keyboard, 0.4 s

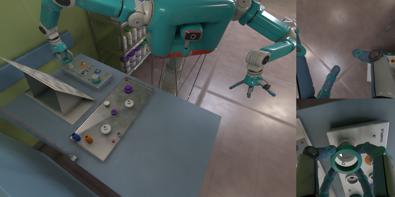R -530 622 767, 2 100 -1, 100 -1 8, 50, tips 0 -31 123, 32 0 123, 0 33 123, -31 0 123. L 581 585 483, 33 92 -20, -59 4 -81, 36, tips 0 25 124, 96 0 108, 0 -24 123, -96 0 108. Base. Camera 1578, 3 81 59, 100 -3 0

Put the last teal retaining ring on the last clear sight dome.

R> a1 f9 x15
